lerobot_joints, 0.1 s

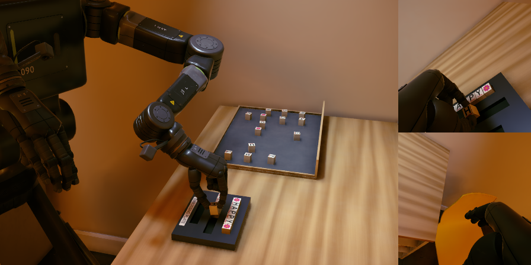R joints 81 68 -66 131 -116 86 -119, 413 -252 244, 0 0 -100, 100 0 0, 96, tips 15 -12 123, 21 106 124, 4 106 125, -13 107 122, -28 104 102. L joints 76 21 -99 97 26 -89 106, 529 73 55, 18 7 -98, -92 -35 -19, 5, tips 17 -31 124, 16 -59 125, 7 -45 62, -10 -43 56, -22 -42 51. Torso joints 307. Base. Camera 1027 -663 619, -54 74 -41, 81 59 0
{"right_j1.pos": 80.8, "right_j2.pos": 67.7, "right_j3.pos": -65.7, "right_j4.pos": 131.3, "right_j5.pos": -116.3, "right_j6.pos": 85.7, "right_j7.pos": -119.2, "right_grip.pos": 100, "right_thumb_x.pos": 15.0, "right_thumb_y.pos": -12.0, "right_thumb_z.pos": 123.1, "right_index_x.pos": 21.1, "right_index_y.pos": 105.6, "right_index_z.pos": 124.2, "right_middle_x.pos": 4.0, "right_middle_y.pos": 106.3, "right_middle_z.pos": 125.3, "right_ring_x.pos": -12.5, "right_ring_y.pos": 106.7, "right_ring_z.pos": 121.6, "right_little_x.pos": -28.1, "right_little_y.pos": 104.4, "right_little_z.pos": 102.2, "left_j1.pos": 75.5, "left_j2.pos": 21.2, "left_j3.pos": -98.7, "left_j4.pos": 97.2, "left_j5.pos": 25.8, "left_j6.pos": -89.3, "left_j7.pos": 105.8, "left_grip.pos": 6, "left_thumb_x.pos": 16.7, "left_thumb_y.pos": -31.5, "left_thumb_z.pos": 123.7, "left_index_x.pos": 15.7, "left_index_y.pos": -59.1, "left_index_z.pos": 125.0, "left_middle_x.pos": 6.8, "left_middle_y.pos": -44.9, "left_middle_z.pos": 62.3, "left_ring_x.pos": -10.4, "left_ring_y.pos": -43.0, "left_ring_z.pos": 55.7, "left_little_x.pos": -21.8, "left_little_y.pos": -41.6, "left_little_z.pos": 51.0, "t1.pos": 307.1, "forward.pos": 0.0, "left.pos": 0.0, "turn_left.pos": 0.0}

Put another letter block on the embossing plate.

{"right_j1.pos": 80.8, "right_j2.pos": 67.7, "right_j3.pos": -65.7, "right_j4.pos": 131.3, "right_j5.pos": -116.3, "right_j6.pos": 85.7, "right_j7.pos": -119.2, "right_grip.pos": 100, "right_thumb_x.pos": 14.9, "right_thumb_y.pos": -12.0, "right_thumb_z.pos": 123.1, "right_index_x.pos": 21.1, "right_index_y.pos": 105.6, "right_index_z.pos": 124.3, "right_middle_x.pos": 3.9, "right_middle_y.pos": 106.3, "right_middle_z.pos": 125.3, "right_ring_x.pos": -12.6, "right_ring_y.pos": 106.7, "right_ring_z.pos": 121.6, "right_little_x.pos": -28.2, "right_little_y.pos": 104.3, "right_little_z.pos": 102.2, "left_j1.pos": 74.2, "left_j2.pos": 20.3, "left_j3.pos": -99.2, "left_j4.pos": 95.9, "left_j5.pos": 24.8, "left_j6.pos": -89.9, "left_j7.pos": 106.8, "left_grip.pos": 0, "left_thumb_x.pos": 18.1, "left_thumb_y.pos": -44.3, "left_thumb_z.pos": 119.8, "left_index_x.pos": 17.5, "left_index_y.pos": -47.6, "left_index_z.pos": 121.0, "left_middle_x.pos": 6.7, "left_middle_y.pos": -44.4, "left_middle_z.pos": 62.5, "left_ring_x.pos": -10.2, "left_ring_y.pos": -42.5, "left_ring_z.pos": 55.8, "left_little_x.pos": -21.1, "left_little_y.pos": -40.9, "left_little_z.pos": 51.4, "t1.pos": 307.1, "forward.pos": 0.1, "left.pos": -0.2, "turn_left.pos": 0.0}
